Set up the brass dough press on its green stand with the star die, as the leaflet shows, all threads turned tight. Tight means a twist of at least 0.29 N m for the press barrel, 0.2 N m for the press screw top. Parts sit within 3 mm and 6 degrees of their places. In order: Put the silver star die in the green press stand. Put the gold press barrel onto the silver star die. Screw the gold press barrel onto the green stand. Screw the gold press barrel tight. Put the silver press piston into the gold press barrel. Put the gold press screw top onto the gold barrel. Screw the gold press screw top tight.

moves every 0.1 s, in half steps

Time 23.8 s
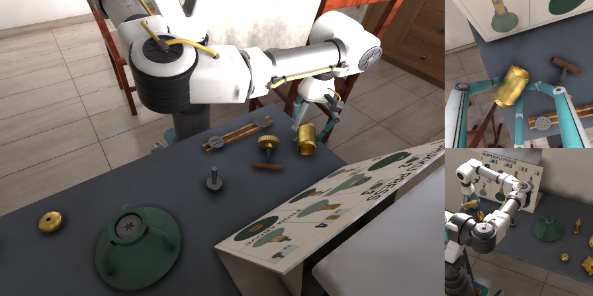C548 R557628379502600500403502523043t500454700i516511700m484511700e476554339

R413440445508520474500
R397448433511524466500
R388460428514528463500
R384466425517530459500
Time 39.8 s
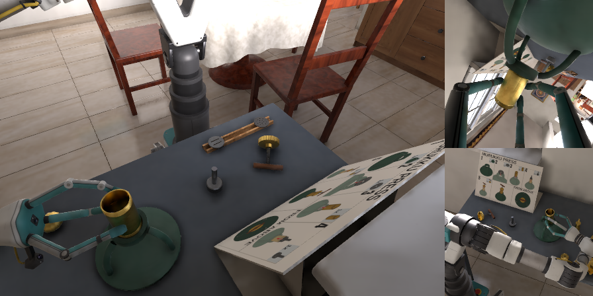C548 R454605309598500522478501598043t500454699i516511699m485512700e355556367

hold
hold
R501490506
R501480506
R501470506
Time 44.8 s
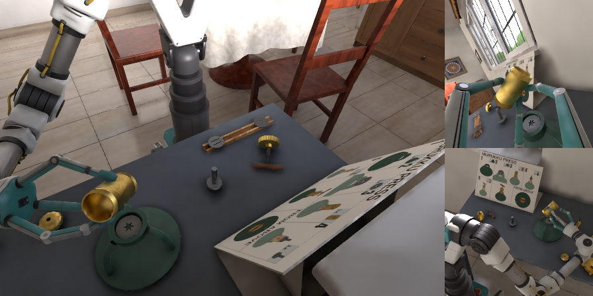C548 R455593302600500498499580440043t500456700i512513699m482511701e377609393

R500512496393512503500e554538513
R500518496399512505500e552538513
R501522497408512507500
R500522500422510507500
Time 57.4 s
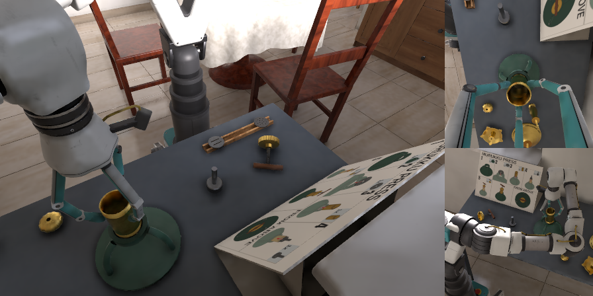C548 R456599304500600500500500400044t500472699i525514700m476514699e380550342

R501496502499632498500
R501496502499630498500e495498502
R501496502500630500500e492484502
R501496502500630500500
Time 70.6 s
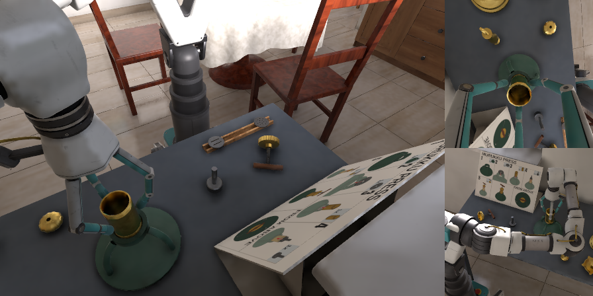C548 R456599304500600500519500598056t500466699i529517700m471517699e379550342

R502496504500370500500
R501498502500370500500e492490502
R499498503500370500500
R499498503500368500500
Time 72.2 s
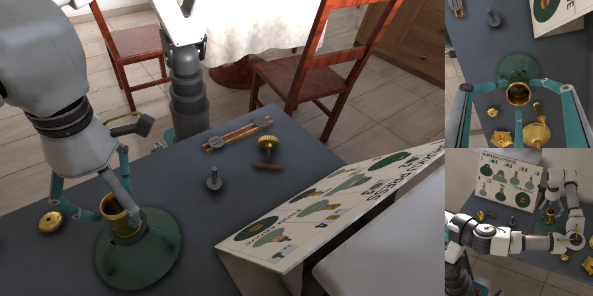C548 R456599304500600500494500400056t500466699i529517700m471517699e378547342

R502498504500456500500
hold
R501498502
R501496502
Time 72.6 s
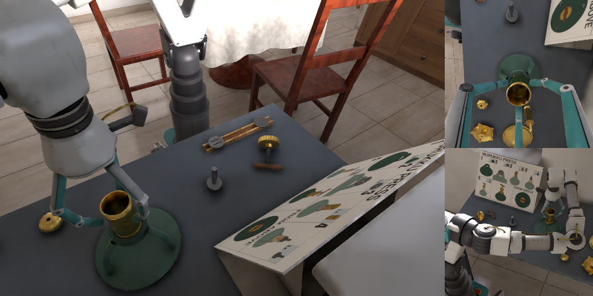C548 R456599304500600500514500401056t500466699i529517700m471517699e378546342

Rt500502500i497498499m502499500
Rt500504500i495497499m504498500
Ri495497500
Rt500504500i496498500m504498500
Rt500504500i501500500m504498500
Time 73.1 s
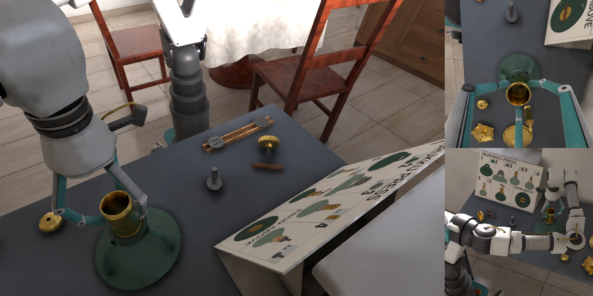C548 R456599304500600500514500401046t500470699i525514699m475515699e378546342

Rt500502500i496498499m503498499
Rt500508498i487493496m512493496
Rt500515496i478487493m520488493
R501498502500506500500t500517495i476486492m522487492
R501498502500544500500i477487493m522487493
R501496502500586500500
R501496502500616500500m521486493
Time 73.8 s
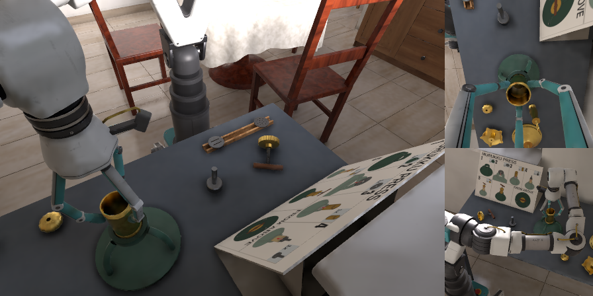C548 R456599304500600500499500400044t500471698i524513699m476515699e378546342

R502496504500628500500i477488493
R502498504500630500500
R502498504500630500500
R502496504500630500500
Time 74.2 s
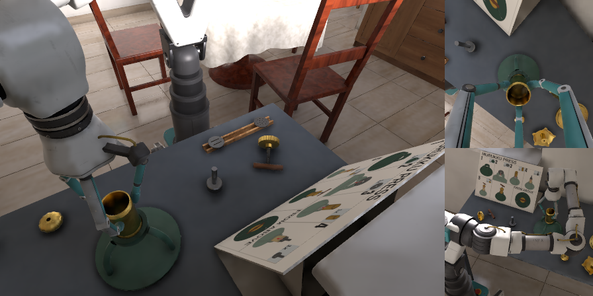C548 R456599304500600500423500436044t500471698i524514699m476514699e378547342

R502496504500632500500
R502496504500632500500
R501496502500632500500
R501496502500630500500e498500501
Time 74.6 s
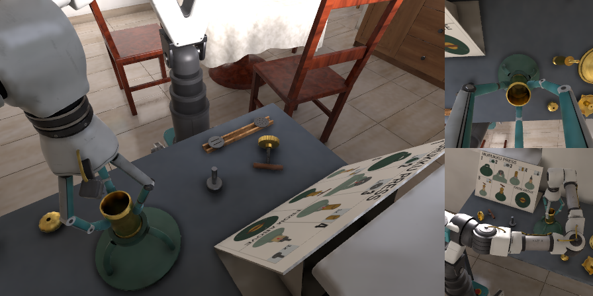C548 R456599304500600500400500500044t500471698i524514699m476515699e378548342

R501496502500630500500
R501496502500630500500
R501498502500632500500
R501498502500632500500
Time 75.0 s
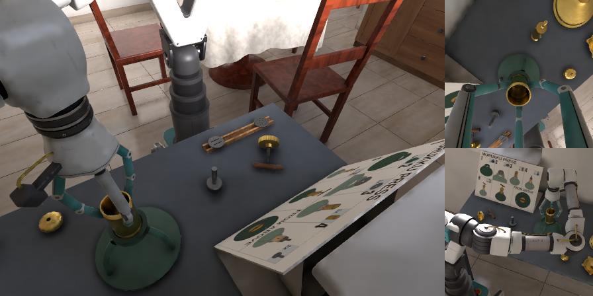C548 R456600304500600500437500578044t500471698i524514699m476515699e379548342

R501496502500632500500
R501496502500632500500
R501496502500632500500
R501496502498630501500
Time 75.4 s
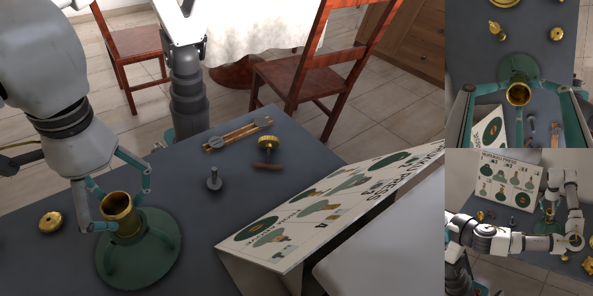C548 R456600304500600500513500599044t500472698i524514699m476515699e379550342

R501496502498630501500
R501496502500630500500e496498502
R501496502500632500500
R500496500500632500500
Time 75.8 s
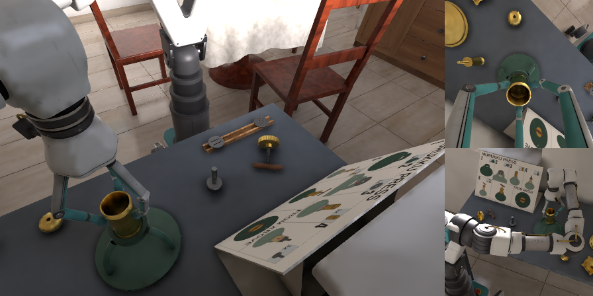C548 R456600304500600500573500568044t500472698i524514699m476515699e379550342

R501498502498632501500
R501496502498630501500
R501496502500624500500
R501496502500586500500
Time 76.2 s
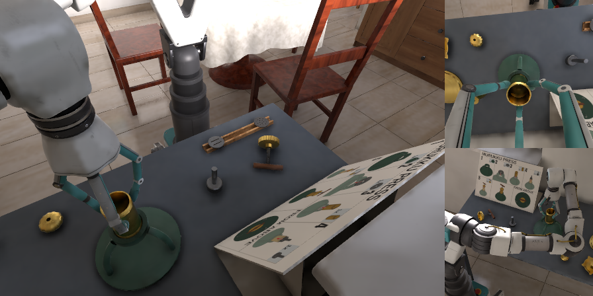C548 R456600304500600500599500486044t500471698i524514699m476515699e379551342

R499496503500544500500i476488492m520485493
hold
hold
hold
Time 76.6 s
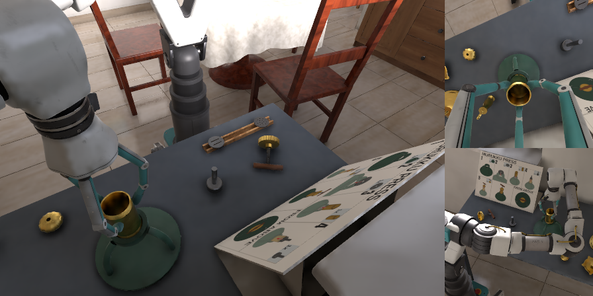C548 R456600304500600500594500467045t500471698i525515699m475515699e379551342

Rt500512497i482491495m516488495
Rt500504499i494497499m505496499
Rt500499500i501500500m499500500
Rt500499500i501501500m499501500
R501498502t500498500i501501500m499501500
Rt500498500i501501500m498501500
Rt500497500i501501500
Rt500499500i501501500
R502496504500494500500i501500500
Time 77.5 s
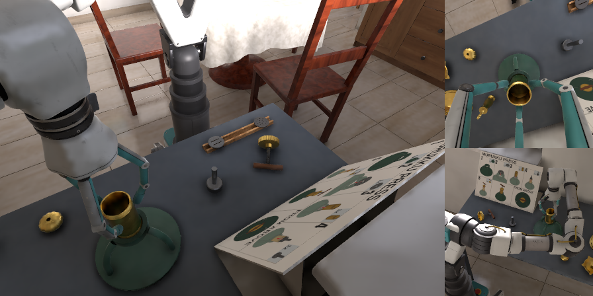C548 R456600304500600500595500467052t500467698i528517700m473517699e380551342

R502496504500456500500t500500501i502501500m498500500
R502496504500414500500t500499501
R501498502500384500500t500498501i502501500
R501498502498374501500
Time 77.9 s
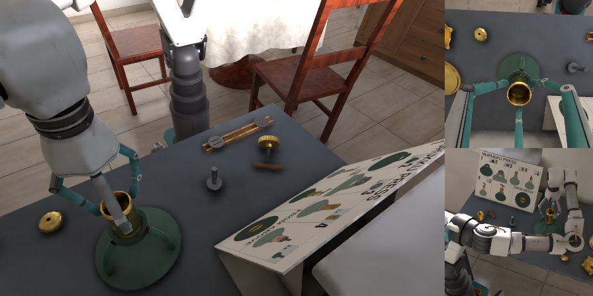C548 R456600304500600500598500518055t500466699i530517700m471517699e380551342

R501498502498370501500m499501500
R502496504500370500500
R502496504500370500500
R501496502500370500500
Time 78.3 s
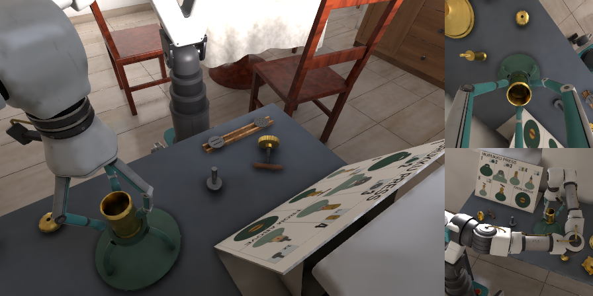C548 R456600304500600500556500583056t500466700i530517700m470518699e379550342

R501498502500370500500
R499498503500370500500
R500498504500368500500
R500496504500368500500e493490503
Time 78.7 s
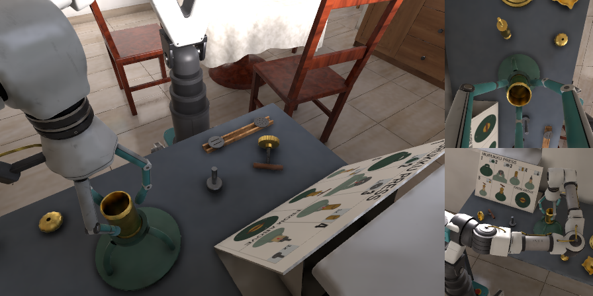C548 R456600304500600500480500598056t500466700i530517700m470518699e379550342

R502496504498370501500
R501496502498370501500
R501498502500370500500
R501498502500370500500
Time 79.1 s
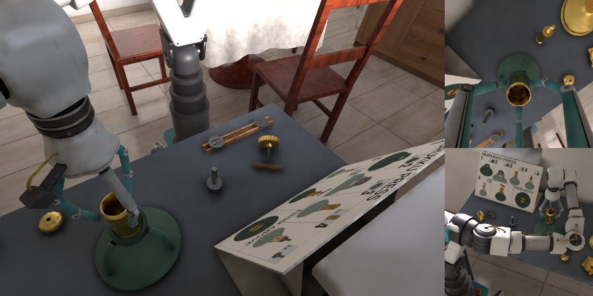C548 R456600304500600500416500554056t500466700i530517700m470518699e379548342

R501498502500370500500
R502496504500368500500
R502496504500368500500
R502498504500370500500
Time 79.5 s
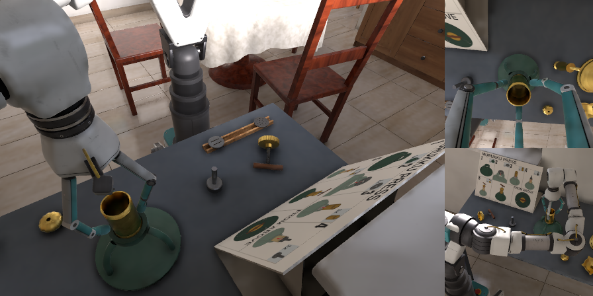C548 R456600304500600500403500477056t500466700i530517700m470518699e379548342

R501498502500370500500
R501498502500370500500
R501496502500370500500
R502496504500370500500
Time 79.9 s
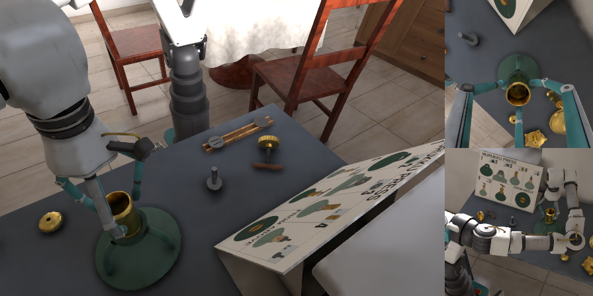C548 R456600304500600500448500415056t500466700i530517700m470518699e378547342

R500496504500370500500e495490502
R500498504500376500500
R501496502500412500500
R501498502
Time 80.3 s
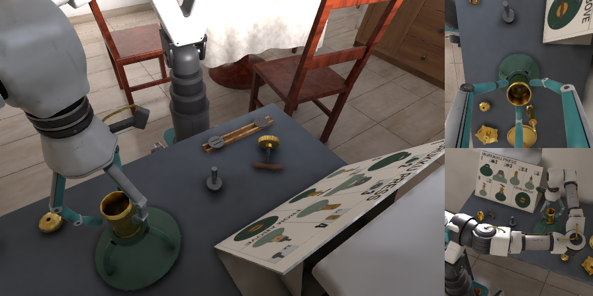C548 R456600304500600500511500401056t500466700i530517700m470518699e378546342

hold
hold
hold
Rt500503500i498498500m502498500
Rt500505500i496497500m504497500
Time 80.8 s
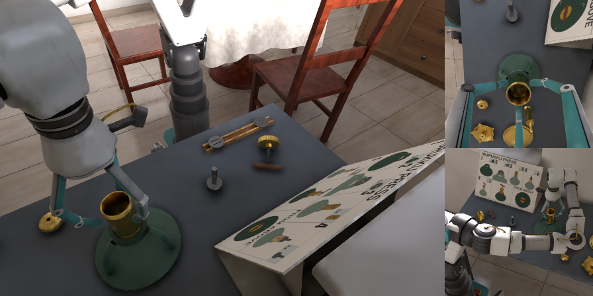C548 R456600304500600500513500401054t500467700i529517700m471517699e378546342

Rt500505500i496497500
Rt500505500i495498500m504498500
Rt500500499i495498500m504498500
Rt500499500i499500500m504498500
Rt500506499i494496499m505497499
Rt500514497i486492496m513493496
Rt500520495i477487492m522488493
Rt500520494i476486491m523487492
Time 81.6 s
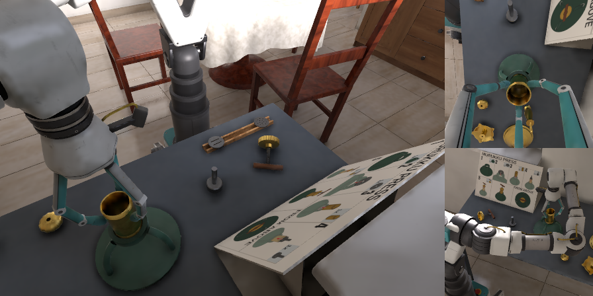C548 R456600304500600500513500401045t500471699i525514700m476514699e378546342

R501496502500506500500t500519495
R501496502500544500500i477487492
R501496502500586500500
R501496502500616500500m522486492
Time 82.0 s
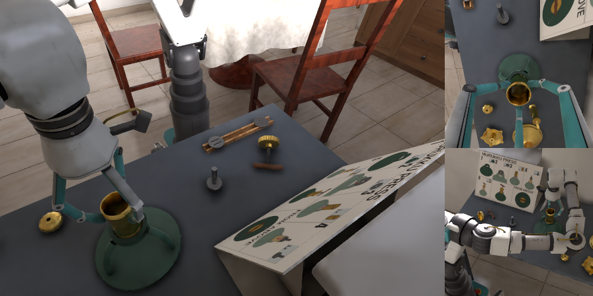C548 R456600304500600500490500400044t500471699i525514699m476515699e378546342

R501496502500626500500
R501496502500628500500
R501496502498630501500
R501496502498630501500
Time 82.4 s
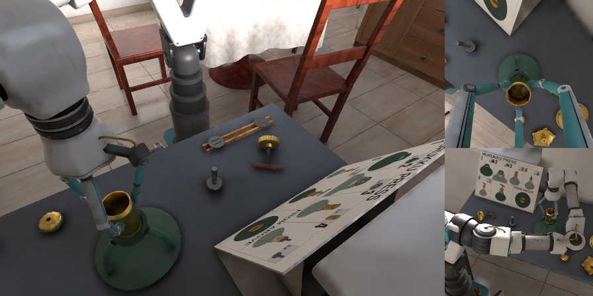C548 R456600304500600500424500435044t500471699i524514699m476514699e378547342

R501496502500630500500i477489492m522486492
R501496502500630500500
R501496502500628500500
R501496502500608500500e496498502
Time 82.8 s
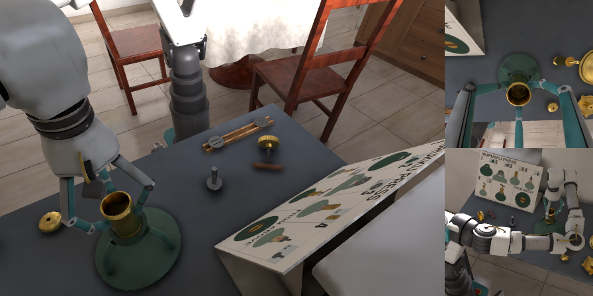C548 R456600304500600500400500509044t500472699i524515699m476514699e379548342

R501496502500586500500
R501496502498570501500
R501496502498564501500
R501496502500560500500
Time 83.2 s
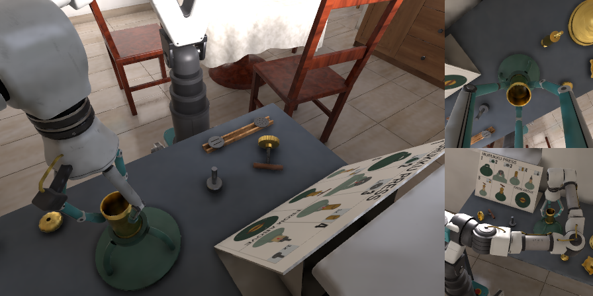C548 R456600304500600500416500554044t500472699i523515699m475515699e379548342

R501496502500560500500
R501496502500562500500
R501496502498562501500
R501496502500562500500
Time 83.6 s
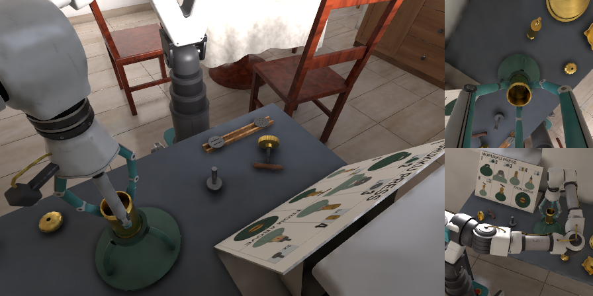C548 R456600304500600500442500581044t500472699i523515699m475515699e379548342

R501496502500560500500
R501496502500560500500
R501496502498562501500
R502496504498562501500
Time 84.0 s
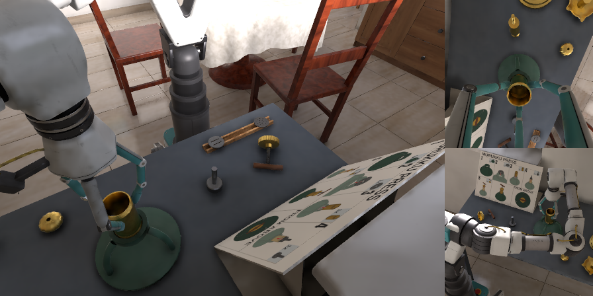C548 R456600304500600500471500596044t500472699i524515699m476515699e379549342

R502496504500562500500
R501496502500560500500
R499496503500562500500
R499496503500562500500
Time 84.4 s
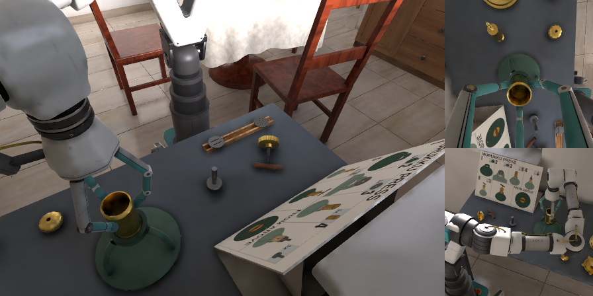C548 R456600304500600500513500599044t500473699i525515699m477516699e379550342

R499496503500560500500
R501496502500548500500t500517495i474491492m521482492
R502496504500534500500
R502496504500492500500t500516496i472494492m519479492
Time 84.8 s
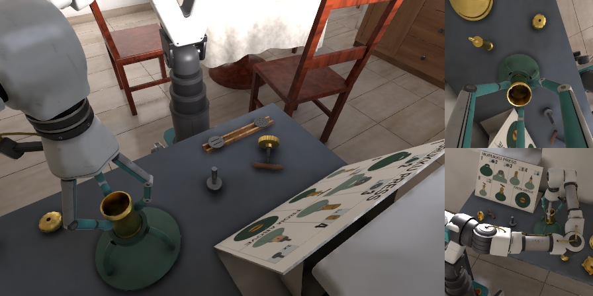C548 R456600304500600500541500591044t500473698i526512699m478519699e379550342

Ri472495492m518478492
hold
R501496502
hold
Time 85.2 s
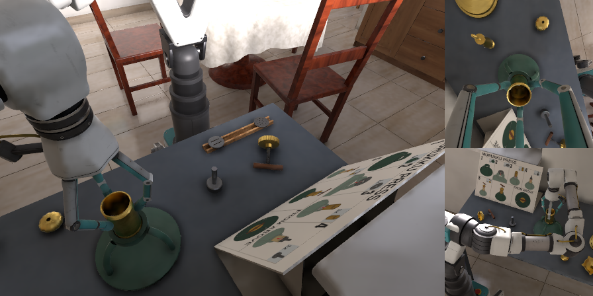C548 R456600304500600500534500594044t500473699i524514699m476517699e379550342

R501496502500506500500
R501498502500522500500i473494492m519479492
R502498504500536500500
R502496504500530500500i473496492
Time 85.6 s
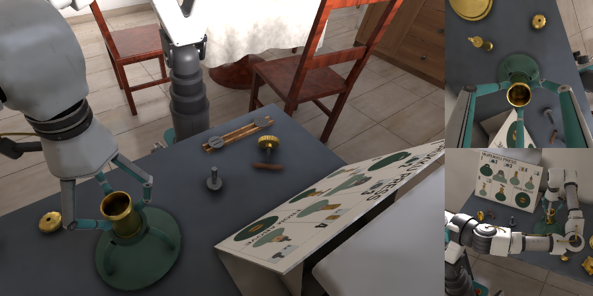C548 R456600304500600500543500590044t500473699i525513699m477518699e379550342

hold
Ri472498492m517477492
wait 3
Ri472499493m517476492
hold
Rm516475492
hold
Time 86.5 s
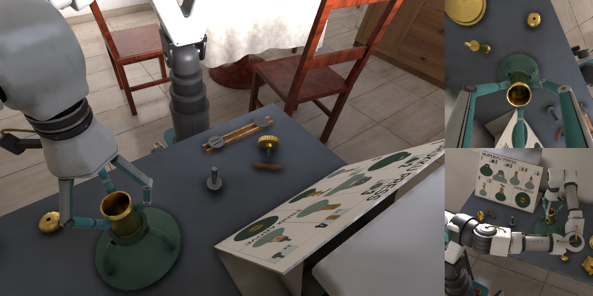C548 R456600304500600500548499588044t500473699i524515699m477517699e379550342

R503496501
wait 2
Rt500511498i483496496m513487496
Rt500503499i496499499m503496499
Rt500499500i500501500m499500500
Rt500498500i500501500m498500500
Rt500498500i500502500m497500500
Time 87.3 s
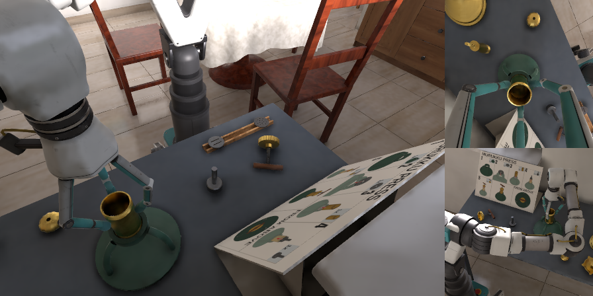C548 R456600304500600501548499588047t500471699i526515700m476519699e379550342

Rt500498500i501502500
Rt500497500i502502500m497501500
Rt500498500m498501500
Rm498500500
Rt500499500i501500500m498499500
R500494504t500498500m498498500
R500484504
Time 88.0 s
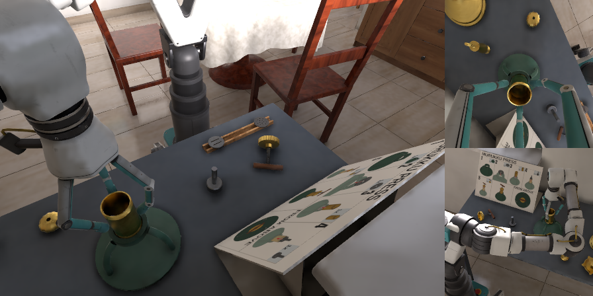C548 R456600304500600501549499587055t500467699i529518700m471518699e379550342

R502470504t500499501
R501454502e500476496
R505446506498496501500e501462493
R517442518498486501500e505454491
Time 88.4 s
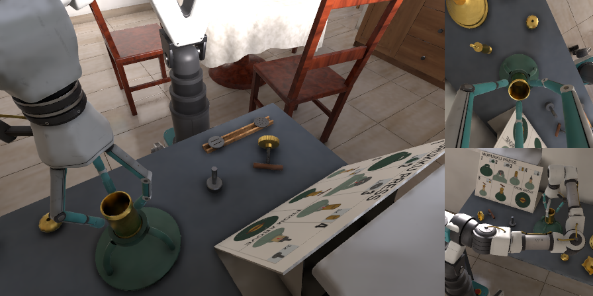C548 R456593304500600500549500587056t500466700i529518700m471517699e380547341

R535452537500472500500e512454488
R558478559500462500500e521470484
R574508576500456500500e533494481
R584530583500452500500e543514478
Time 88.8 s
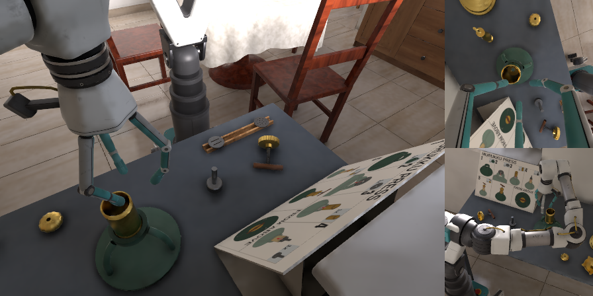C548 R463588310500600500533500594056t500466700i529518700m471517699e384541338

R584538583500452500500
R582544583500452500500
R581546582500452500500
R581548582502452499500
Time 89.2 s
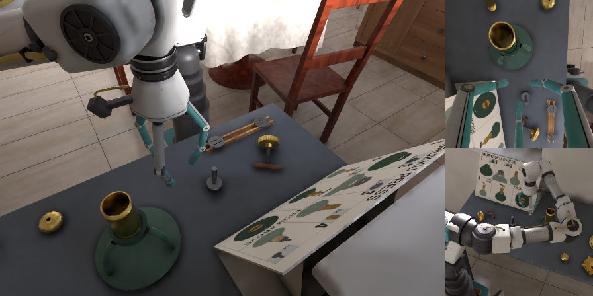C548 R478596324500600499505501600056t500466700i529518700m471517699e394545334

R581548580502452499500
R576550575500454500500
R566550567500460500500
R547548551500466500500
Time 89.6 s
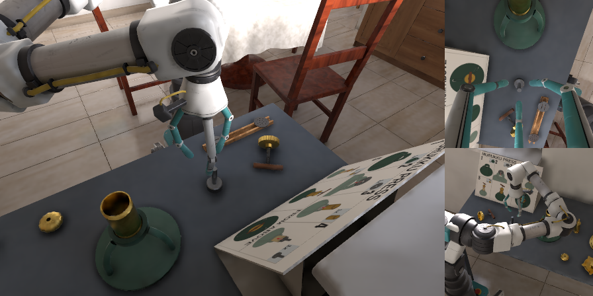C548 R493606339499600500473500596056t500466700i529518700m471517699e407551330

R529540531499476498500
R514526516499486498500
hold
hold
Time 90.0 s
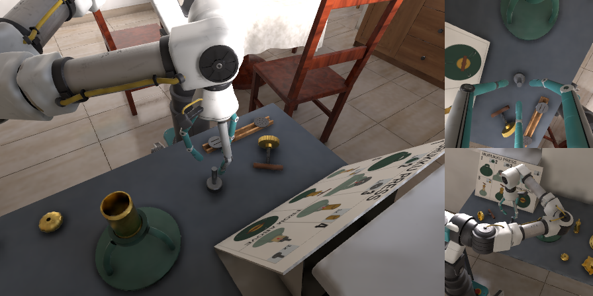C548 R497612343500600499462501593056t500466700i529518700m471517699e411554330

hold
hold
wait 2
R499516503t500505500i497497500m503498500
R499534503503500501500t500510500i492494500m508495500
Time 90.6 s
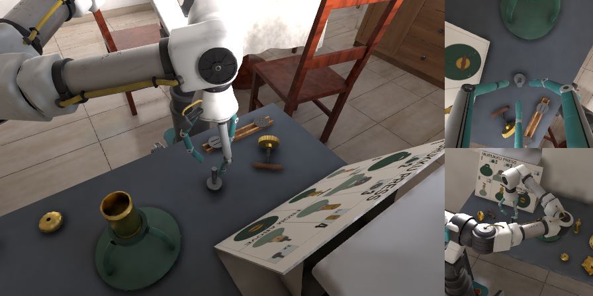C548 R497613343500600500462501593051t500469700i528516700m472517699e410554330

R497546503t500513500i489493500m510494500
R499544503t500506500i491495500m510494500
R500528504t500505500m504498500
Rm500499500
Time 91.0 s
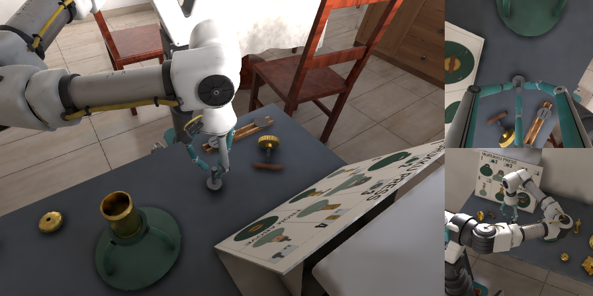C548 R496620343500600501462499593029t500479700i517510700m482511699e409558331

Rt500507498i494496498m505497498
Rt500501500i499500500m502499500
hold
Rt500501501i499500501m499500501
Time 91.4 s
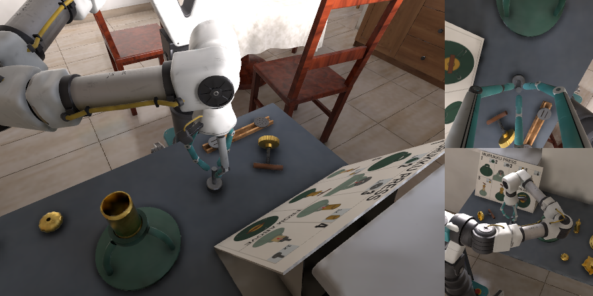C548 R496620343500600501462499593025t500481700i516509699m484510699e409558331

Rt500505500i496498500m503498500
Rt500506500i496497500
Rt500505500i496497500m504498500
Rt500501500i496497500m503498501
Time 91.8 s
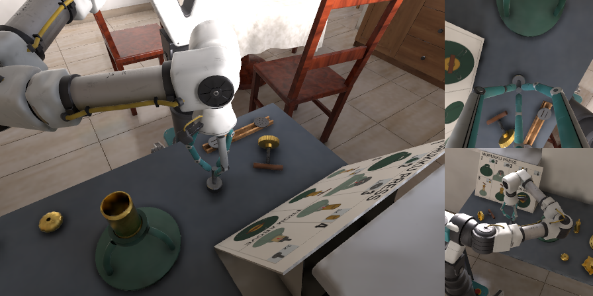C548 R496620343500600501462499593015t500487700i512507700m487507699e409558331

Ri495497500m503498501
Ri500500499m504498500
Rm505497500
Rm505497500
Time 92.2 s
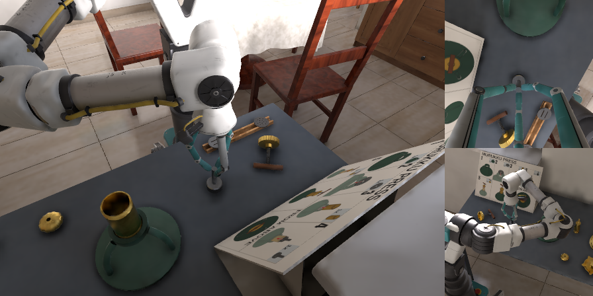C548 R496620343500600501462499593012t500486700i511507699m491505700e409558331

Rt500502500m501499500
R501498502t500507498i493496498m506496497
Rt500511496i487493495m511494494
Rt500513495i485491494m515492493
R501490502
R501478502498498501500t500511496m513491494
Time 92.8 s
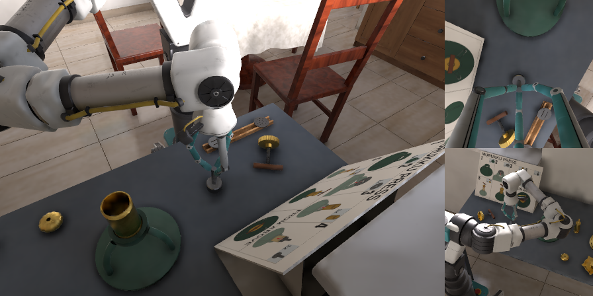C548 R496620343500600501462499593009t500489699i510507699m493505699e409558331

R501450502498490501500i486490494e499472494
R498422501500482500500
R490396492500474500500i485490494m515491493
R475384479500468500500t500513495i483489493m517490492e475430494
